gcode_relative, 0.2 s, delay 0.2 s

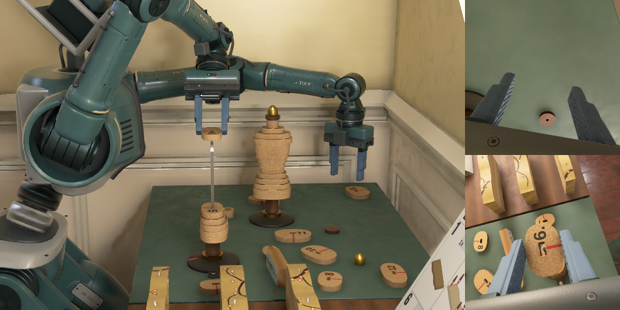R 312 -141 288, -3 -64 -77, -100 4 1, 39. L 639 130 106, 0 0 -100, 74 -67 0, 61. Base. Camera 300 -1601 644, 4 96 -27, 100 -4 0

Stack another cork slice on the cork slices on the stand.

T1 G91 G1 X0.3 Y0.1 Z-3.8 A0.0 B0.0 C0.0 S35.5
